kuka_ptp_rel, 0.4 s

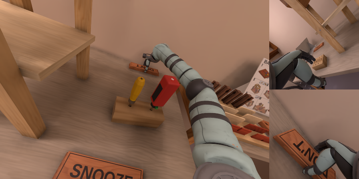R joints 90 84 -57 51 93 -69 51, 711 -614 739, -1 0 -100, 80 -61 -1, 50, tips 13 5 104, 17 68 105, 3 69 105. L joints 27 90 31 130 96 -77 58, 557 300 874, 33 -8 -94, -91 24 -34, 60, tips 13 -3 105, 18 -76 105, 3 -75 105. Torso joints 23. Base. Head -42 20. Camera 320 -63 1085, 45 -63 -64, -58 -75 32

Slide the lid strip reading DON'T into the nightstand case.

R: PTP_REL {A1 4.60, A2 5.26, A3 2.05, A4 6.39, A5 2.42, A6 -10.65, A7 4.75}
R: GRIP(35.9)
L: GRIP(60.2)
